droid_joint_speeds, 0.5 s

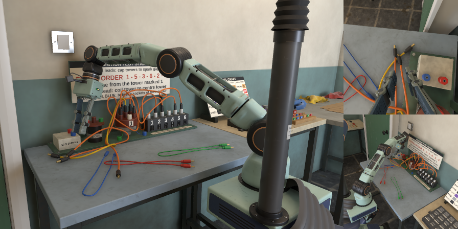R joints -28 52 -7 42 27 88 87, 578 371 101, -17 33 -93, 91 42 -1, 24. Torso joints 163. Base. Camera -398 655 387, 79 -57 -23, -58 -81 2

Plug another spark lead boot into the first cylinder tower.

[-0.04, -0.01, 0.03, 0.14, 0.02, -0.15, -0.03, 0.84, 0.000, 0.000, 0.000, 0.000]
